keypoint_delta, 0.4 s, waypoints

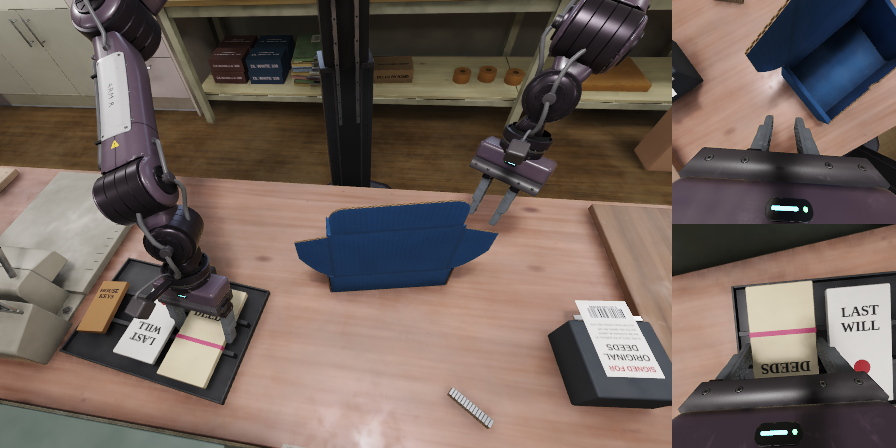R -272 553 193, -9 94 -33, -97 0 26, 90. L 238 465 362, -23 94 -25, -74 0 67, 30. Base. Camera 1390, -5 80 60, 100 7 0

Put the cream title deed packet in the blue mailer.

R507445534508501513511500482 L500500500 B500500500
